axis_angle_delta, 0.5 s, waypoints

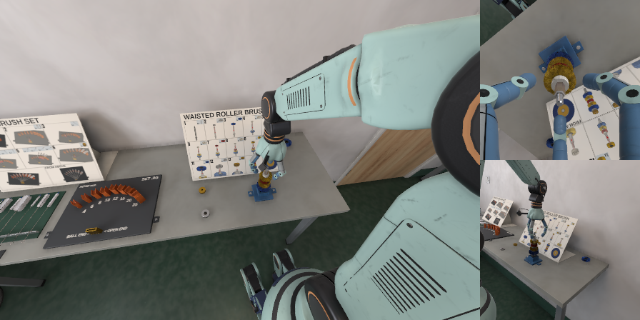R 339 -29 172, -1 0 -100, 96 28 -1, 66, tips 0 -41 147, 34 19 147, -37 22 147. Base. Camera 50 183 634, 60 -22 -77, -35 -94 0

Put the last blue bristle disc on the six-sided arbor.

position: 0.8 -3.9 9.0; rotation: -0.13 -0.99 0.01 3.4; gripper: 7.3; thumb: 0.0 -0.4 0.0; index: 0.5 0.2 0.0; middle: -0.1 0.1 -0.1
